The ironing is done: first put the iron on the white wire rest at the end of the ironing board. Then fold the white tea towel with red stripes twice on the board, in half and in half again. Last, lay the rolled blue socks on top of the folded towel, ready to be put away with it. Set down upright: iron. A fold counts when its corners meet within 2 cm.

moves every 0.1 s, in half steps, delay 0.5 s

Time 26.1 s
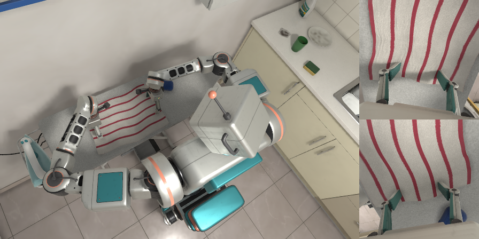C564 R512813416500600500451500587112e592734439 L438812373500600500546500411110e426746289

hold
hold
R498510501 L500512500
R498508501499500498490 L500508500499500498490
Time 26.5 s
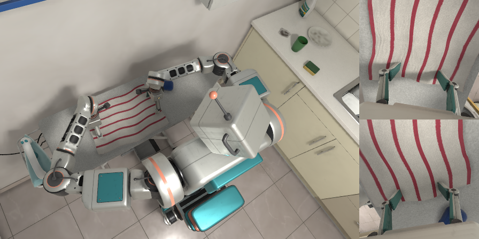C564 R512813416500600500451500587111e592734439 L438812373500600500546500411111e426746290

R498506501499500498490 L500506500499500498490
R501502502500500500490 L500504500499500498490
R500504500500500500490 L500502500499500498490
R500502500500500500490 L502502499499500498490
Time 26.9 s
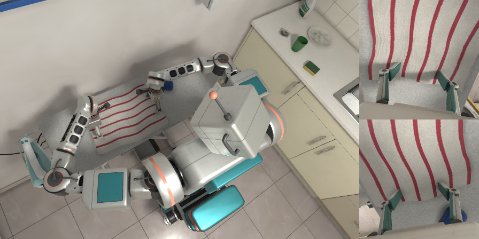C564 R512813416500600500451500587111e592734439 L438812373500600500546500411110e426746290

R501504502500500500490 L499502498499500498490
R501502502500500500490 L499504498500500500490
R501504502500500500490 L499502498498500501490
R500504500499500498490 L502504499498500501490
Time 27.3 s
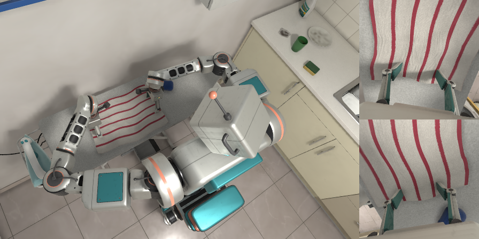C564 R512812416500600500451500587093e592733439 L438812373500600500546500411097e426746290

R501504502499500498490 L500502500499500498490
R501504502500500500490 L499504498499500498490
R500504500500500500490 L500504500499500498490
R500504500500500500490 L502506499499500498490
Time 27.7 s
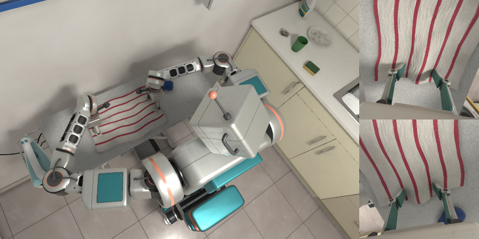C564 R512811416500600500451500587074e592733439 L438811373500600500546500411078e426745290

R500506500499500498490 L500506500500500500490
R501506502499500498490 L499506498500500500490
R500508500500500500490 L499508498500500500490
R500508500500500500490 L500508500499500498490
